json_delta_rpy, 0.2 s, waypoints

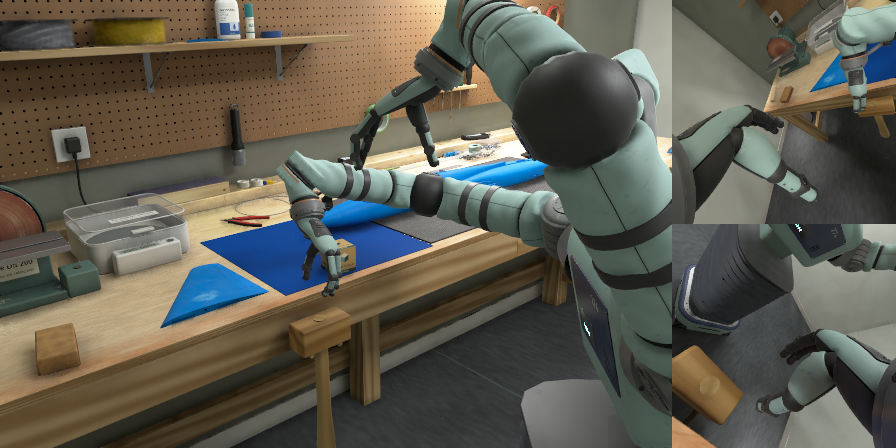R 555 -182 985, 22 12 -97, -70 71 -7, 60, tips 12 3 104, 18 75 105, 3 75 105. L 406 -5 1250, 0 0 -100, -100 0 0, 81, tips 13 10 103, 18 -89 104, 3 -90 105. Camera 375 763 1422, 14 -94 -32, -99 -14 -4

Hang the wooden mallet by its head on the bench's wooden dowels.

{"right": {"position": {"x": 0.5, "y": 1.0, "z": 2.4}, "rotation": {"roll": 0.6, "pitch": -0.1, "yaw": 0.0}, "thumb": {"thumb_x": 0.1, "thumb_y": -0.6, "thumb_z": 0.1}, "index": {"index_x": 0.0, "index_y": 0.1, "index_z": 0.0}, "middle": {"middle_x": 0.0, "middle_y": 0.6, "middle_z": 0.0}}, "left": {"position": {"x": -0.2, "y": -0.3, "z": 0.2}, "rotation": {"roll": 0.0, "pitch": -0.1, "yaw": 0.0}}}
